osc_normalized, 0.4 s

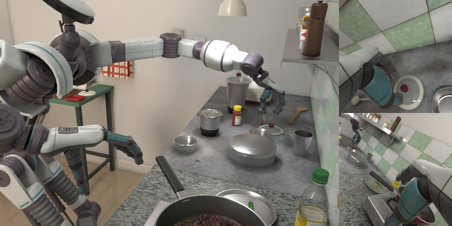R 403 -504 1136, 43 18 -88, 81 34 47, 119, tips 21 -14 152, 30 130 154, 6 130 155. L 957 309 1010, -1 0 -100, -97 -25 1, 42, tips 21 -27 153, 30 -89 155, 6 -89 154. Base. Camera 596 -1102 1523, -8 93 -36, 100 10 1

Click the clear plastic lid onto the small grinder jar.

[0.000, 0.000, 0.000, 0.000, 0.000, 0.000, -1.00, 0.000, 0.000, 0.000, 0.000, 0.000, 0.000, 0.000, 0.000, 0.000, 0.077, 0.019, -0.025, 0.000, 0.000, 0.000, 0.29, 0.000, 0.000, 0.000, 0.000, 0.000, 0.000, 0.000, 0.000, 0.000, 0.000, 0.000, 0.000]
